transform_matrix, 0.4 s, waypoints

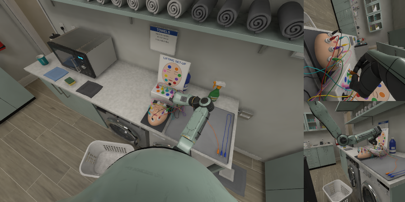R 689 -108 177, 64 9 -76, 10 98 20, 0, tips 22 44 128, 25 67 131, 8 54 76, -14 52 67. Base. Camera 104 8 912, 60 7 -80, 11 -99 0
matrix: -0.762 0.098 0.640 0.689 0.200 0.976 0.089 -0.108 -0.616 0.195 -0.763 0.177; gripper: 0.000; thumb: 0.022 0.044 0.128; index: 0.025 0.067 0.131; middle: 0.008 0.054 0.076; ring: -0.014 0.052 0.067
base: 0.000 0.000 0.000

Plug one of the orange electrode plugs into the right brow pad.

matrix: -0.664 0.049 0.746 0.738 0.191 0.976 0.105 -0.047 -0.723 0.212 -0.657 0.152; thumb: 0.026 0.064 0.117; index: 0.029 0.048 0.118; middle: 0.008 0.054 0.077
